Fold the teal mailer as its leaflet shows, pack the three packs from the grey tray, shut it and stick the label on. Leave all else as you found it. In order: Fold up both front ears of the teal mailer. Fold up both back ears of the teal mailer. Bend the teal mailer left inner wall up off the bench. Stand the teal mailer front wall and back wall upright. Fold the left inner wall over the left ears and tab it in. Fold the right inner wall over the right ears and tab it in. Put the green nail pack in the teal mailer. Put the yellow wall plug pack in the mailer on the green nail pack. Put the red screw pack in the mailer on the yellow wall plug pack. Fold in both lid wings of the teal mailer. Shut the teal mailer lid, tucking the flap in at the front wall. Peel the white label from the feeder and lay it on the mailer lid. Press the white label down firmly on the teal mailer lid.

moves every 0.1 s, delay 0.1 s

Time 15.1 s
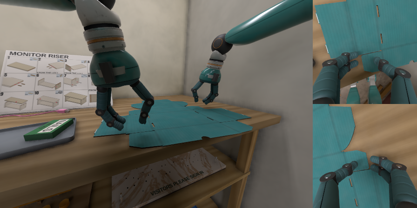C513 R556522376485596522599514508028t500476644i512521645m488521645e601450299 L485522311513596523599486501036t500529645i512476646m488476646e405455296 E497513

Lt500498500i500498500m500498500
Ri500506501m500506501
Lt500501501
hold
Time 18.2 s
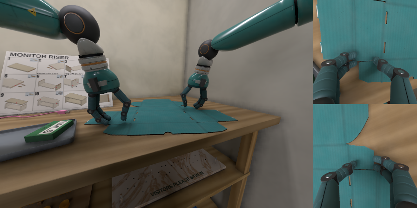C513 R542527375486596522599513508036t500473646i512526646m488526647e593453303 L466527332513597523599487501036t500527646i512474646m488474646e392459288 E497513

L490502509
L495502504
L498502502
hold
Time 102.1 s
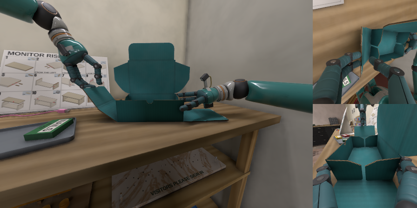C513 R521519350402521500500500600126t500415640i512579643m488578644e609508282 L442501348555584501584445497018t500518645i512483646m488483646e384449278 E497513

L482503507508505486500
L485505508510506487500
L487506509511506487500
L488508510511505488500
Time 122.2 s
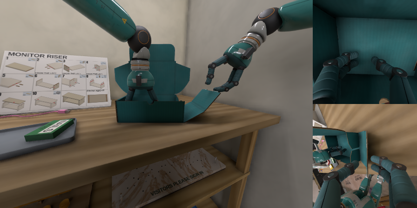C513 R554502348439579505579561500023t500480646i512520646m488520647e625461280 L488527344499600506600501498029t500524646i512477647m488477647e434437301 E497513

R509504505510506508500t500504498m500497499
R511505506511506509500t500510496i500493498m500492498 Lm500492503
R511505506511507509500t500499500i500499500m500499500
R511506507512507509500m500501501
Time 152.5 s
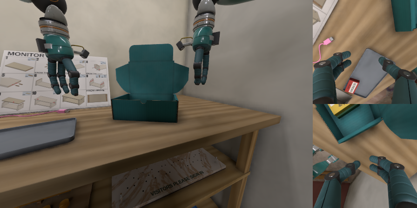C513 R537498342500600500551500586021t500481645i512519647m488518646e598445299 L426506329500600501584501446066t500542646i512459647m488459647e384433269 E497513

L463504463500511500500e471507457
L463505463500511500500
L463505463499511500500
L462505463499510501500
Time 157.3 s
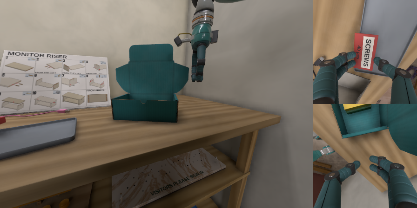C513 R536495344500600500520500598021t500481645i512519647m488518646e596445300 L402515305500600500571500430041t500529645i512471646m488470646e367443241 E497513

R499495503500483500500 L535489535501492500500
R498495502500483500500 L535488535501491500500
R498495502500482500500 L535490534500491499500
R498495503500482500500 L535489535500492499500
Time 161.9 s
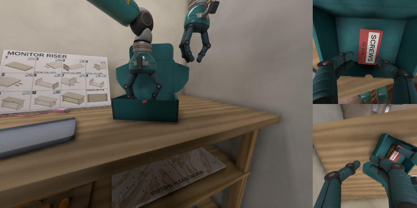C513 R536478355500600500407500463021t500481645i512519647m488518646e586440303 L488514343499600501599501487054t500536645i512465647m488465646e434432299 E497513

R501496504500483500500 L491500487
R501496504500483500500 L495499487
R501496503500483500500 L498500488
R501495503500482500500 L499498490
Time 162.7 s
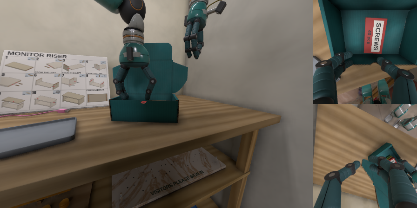C513 R537473358500600500442500419021t500481645i512519647m488518646e583438303 L482507338499600501599501485057t500538646i512463647m488463646e426427295 E497513

R501496503500486500500e497494499 L467485511499507500500
R500498502500490500500e498498500 L458488512499510500500
R500499501500495500500 L454491512500511500500
L455491512500511500500
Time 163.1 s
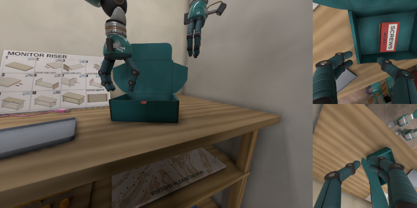C513 R537473359500600500452500412021t500481645i512519647m488518646e582437303 L466503342500600501596500473058t500538646i512463647m488463646e415427291 E497513

R500500500 L461492510500509500500
R500500500500500500500 L471494508500507501500e486500492
L484497504500504501500
hold
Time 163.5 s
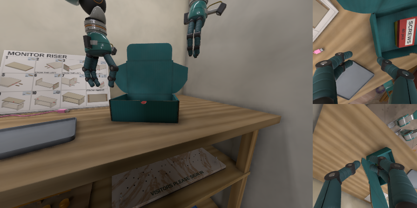C513 R537473359500600500453500412021t500481645i512519647m488518646e582437303 L453500345500600500593500462058t500538646i512463647m488463646e408428288 E497513

hold
hold
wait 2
B500502498
B500508493
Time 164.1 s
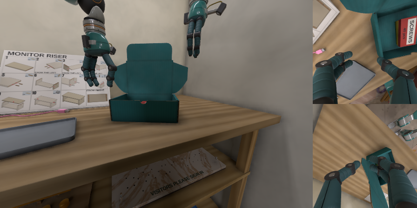C513 R537473359500600500452500412021t500481645i512519647m488518646e582437303 L453500345500600500593500462058t500538646i512463647m488463646e408428288 E497513

B500516486
B501523480
B501528476
B501529475
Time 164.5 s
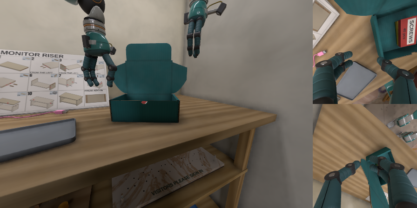C513 R537473359499600500452500412021t500481645i512519647m488518646e582437303 L453500345500600500593500462058t500538646i512463647m488463646e408428288 E497513

B501527476
B501522480
B500515487
hold
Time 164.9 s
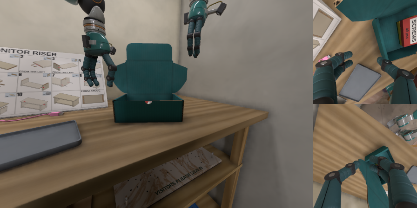C513 R537473359500600500452500412021t500481645i512519647m488518646e582437303 L453500345500600500593500462058t500538646i512463647m488463646e408428289 E497513

hold
hold
hold
hold
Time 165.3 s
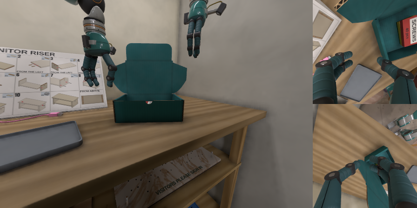C513 R537473359499600500452500412021t500481645i512519647m488518646e582437303 L453500345500600500593500462058t500538646i512463647m488463646e408428288 E497513

hold
hold
hold
R497500503500496501500 L500496500500504500500t500492500i500508500m500507500
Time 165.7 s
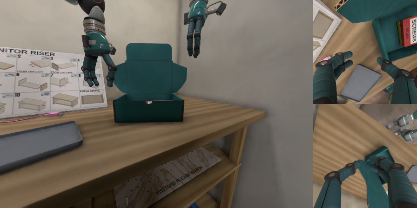C513 R537473359500600500452500412021t500481645i512519647m488518646e582437303 L453500345500600500593500462058t500538646i512463647m488463646e408428288 E497513

R494501506500491501500 L501492501500509500500t500488500i500512500m500512500
R492502509500487501500 L501488501500513500500t500488500i500512500m500512500
R490502511500484502500 L502486501500516500500t500489500i500512500m500512500
R489501511500483502500 L501484502500517500500t500495500i500505500m500505500
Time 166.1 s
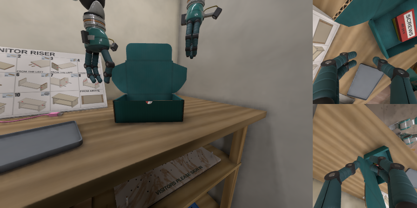C513 R533473363497600500473499404021t500481645i512519647m488518646e577438305 L454494346500600501582500443029t500523646i512478647m488477646e408427288 E497513

R490501511500483502500 L501484504499517500500t500496500i500505500m500505500
R490502512500483502500 L500484506499518500500t500497499i500502499m500501500
R490502511500483502500 L499485507500518501500t500494498i500505499m500504499
R491501509501487502500 L498485509500517501500t500499500i500501500m500501500
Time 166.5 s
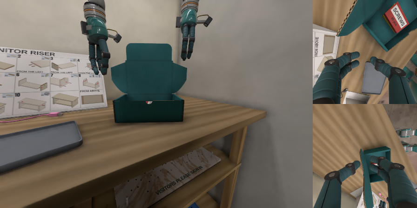C513 R529474368494600498496498400021t500481645i512519647m488518646e568439307 L454488348500600500566500425022t500519645i512481646m488480646e410427289 E497513

R494500506501491502500 L498484511500517500500t500497499i500503499m500503499
R497500503500495501500 L498483511500517500500t500502501i500499501m500500501e509498503
L497484511500517500500e510497503
L497484511500517500500
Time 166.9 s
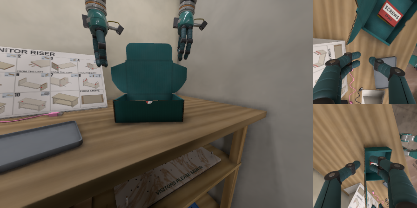C513 R528474369493600498504499400021t500481645i512519647m488518646e564439307 L453481353500600500544500410021t500519645i512481647m488481647e414426290 E497513

L498484511500517500500
L499486512501516499500
L500489512501515497500
L502492512501513493500
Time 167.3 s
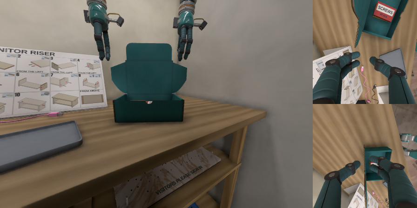C513 R528474369493600498504499400021t500481645i512519647m488518646e564439307 L452475359503600500521500402022t500520645i512481647m488481647e418427293 E497513

L505495513501510490500
L507499513501508487500
L509502513501506485500
L508503511501505487500
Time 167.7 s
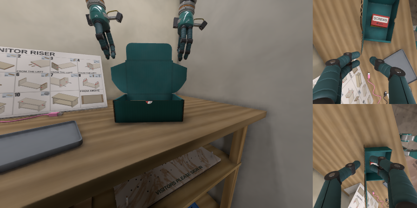C513 R528474369493600498504499400021t500481645i512519647m488518646e564439307 L456473364522598500508498400022t500520645i512481647m488481647e419432295 E497513

L506502508501504490500
L504500504
L501500501
hold
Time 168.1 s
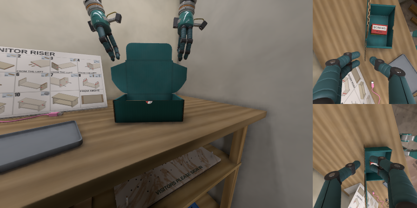C513 R528474369493600498504499400021t500481645i512519647m488518646e564439307 L458474366531595500504499400022t500520645i512481647m488481647e420434297 E497513

hold
R500504500 L501504500
R500509500 L504508500
R500514500500501500500 L506512499500500499500
R500517500 L508514499
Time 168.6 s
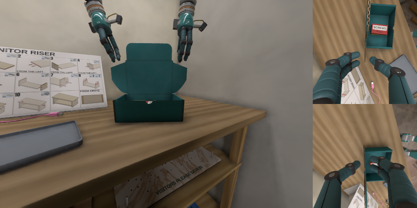C513 R528478369493600499504499400021t500481645i512519647m488518646e566441307 L459477366531595500504499400022t500520645i512481647m488481647e418436297 E497513

R499518500500501500500 L508516498500500500500
R499517500e507506501 L508516499
R499514500e506504500 L506512499
R500510500 L504508499
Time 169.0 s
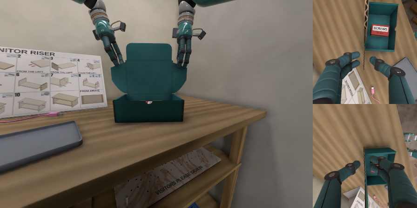C513 R527485369493600499503499400021t500481645i512519647m488518646e570445308 L462483366531595500504499400022t500520645i512481647m488481647e417438297 E497513

R500507499500501500500
R500501500
hold
hold
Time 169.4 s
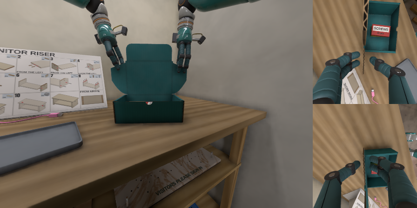C513 R527487369493600499502499400021t500481645i512519647m488518646e570446308 L463485365531595500504499400022t500520645i512481647m488481647e417439297 E497513

Rt500503500i500496500m500497500 Lt500496500i500505500m500505500
Rt500504500i500495500m500496500 Lt500495500i500506500m500506500
Rt500504500i500495500m500496500 Lt500495500i500506500m500506500
Rt500504500i500495500m500496500 Lt500495500i500506499m500506499
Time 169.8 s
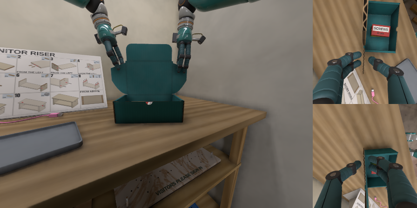C513 R527487369493600499502499400013t500485645i512514647m488515646e570446308 L463485365531595500504499400011t500515645i512486647m488486647e417438297 E497513

Rt500504500i500495500m500496500 Lt500495500i500506499m500506499
Rt500504500i500495500m500496500 Lt500495500i500506500m500505500
Rt500504500i500495500m500496500 Lt500495500i500505500m500505500
Rt500504500i500495500m500496500 Lt500495500i500505500m500505500
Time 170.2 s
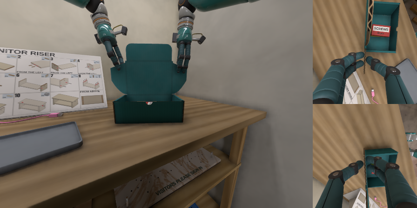C513 R527487369493600499502499400004t500489645i512509647m488511646e570446308 L463485365531595500504499400001t500510646i512492647m488492647e417438297 E497513

Rt500504500i500495500m500496500 Lt500497499i500503499m500502499
Rt500499500i500499499m500495500 Lt500491495i500508496m500507496
Rt500501500i500498499m500499500 Lt500484491i500513493m500512494
Rt500508497i500493497m500496498 Lt500482490i500515493m500514494
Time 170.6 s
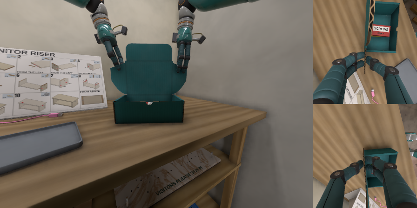C513 R527487369493600499502499400001t500490646i512507647m488508647e570446308 L463485365531595500504499400000t500508645i512493646m488493646e417439297 E497513

Rt500516493i500488495m500491495 Lm500514494
Rt500519490i500485493m500487493
hold
Rt500518490i500485493m500487494
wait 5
R500500499500502500500 L500500499500498500500
R500500498500505500500 L500500498500495500500
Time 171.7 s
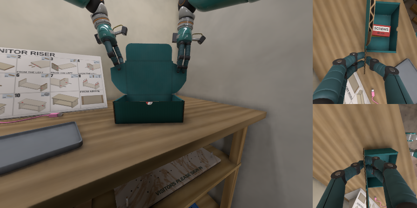C513 R527487369493600499502499400000t500492645i512506646m488507646e570446308 L463485365531595500505499400000t500508645i512494646m488493646e416438297 E497513

R500499497500510500500 L501500497500490500500
R499499495500515500500 L501500495500485500500
R498499495501517500500 L501499494500482500500
R498500495501518500500 L502499494500482500500e490489490
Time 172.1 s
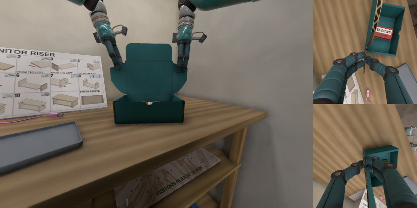C513 R527487367493600501481499402000t500492645i512505646m488508646e574446308 L463485363530595507526499403000t500508645i512494646m488493646e411436294 E497513

R498500494500518500500 L503499494500482499500
R497500494499518500500e504495498 L504500494500482499500e494495495
R496499495500518500500 L504499495500482500500e496491493
R495499495500518500500i500488494m500485493 L505499495500482500500i500512494m500516492
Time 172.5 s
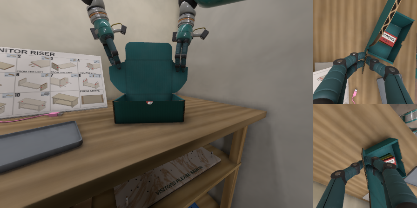C513 R527486365494600502457499410000t500492645i512505646m488508646e576443307 L463484362527595514548499412000t500508645i512495646m488492647e408431290 E497513

R495499495500518500500 L506499496500482499500
R495501495500518500500 L506501495500482499500
R494499495500518500500 L507499495500482500500
R494499495500518500500 L507499496500482500500
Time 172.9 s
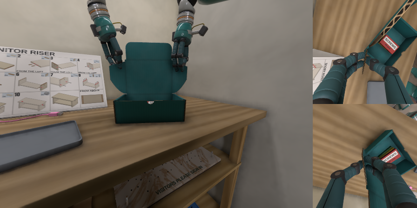C513 R525486363495600504431499427000t500491645i512505646m488507646e577443306 L465484359521595521573500432000t500508645i512494646m488492646e408427288 E497513

R494500496500518500500 L507499497500482499500
R493500497500518500500 L507499497500482499500
R492499497500518500500 L507499497500482500500e509488498
R493499496501518500500 L508499497500482500500
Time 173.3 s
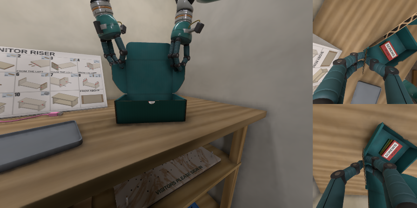C513 R524486362496600504416499446000t500491645i512505646m488506646e577442306 L466484358515595526587499451000t500508645i512494646m488492646e410423287 E497513

R493500497501518500500i500487494m500488494 L509499497501482500500
R494501497501516500500 L507500498501483500500
R495500498500510500500 L505499499500490499500
hold
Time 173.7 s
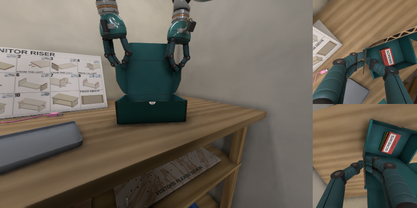C513 R522487360498600506405500469000t500491645i512506646m488506646e576442306 L469485357507595529597500475000t500508645i512493646m488493646e414421287 E497513

L502499500500500500500
hold
R498499499501500501500 L502499500501499500500
R496500497502506501500 L504500498502493500500
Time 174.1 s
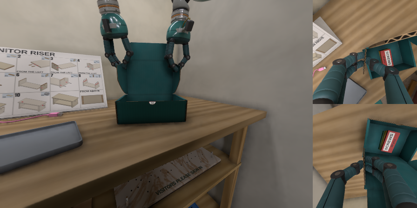C513 R521487360498600506404500471000t500491645i512506646m488506646e576442306 L469485357507595529597500477000t500508645i512493646m488493646e414420286 E497513

R494501495504513501500 L507500496504487499500
R494502493506516501500 L508501494506484499500
R494503491508515501500 L508502492507484499500
R494504489510513502500e513494494 L508504490509486499500e502494496
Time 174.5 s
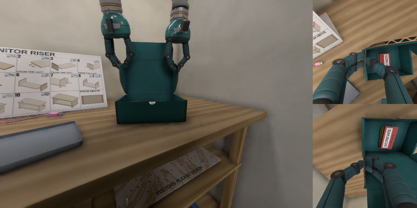C513 R519487358499599515400500493000t500491645i512506646m488506646e580441305 L471486354500593538600500500000t500507645i512493646m488493646e416416285 E497513

R495506488512512502500 L507505488512488499500e497500498
R496508486515509502500 L505508486514490499500i500515493e494503499
R497509486517506502500 L505510486515493499500e494503500
R498511485517503502500 L504512485517497500500e494506502
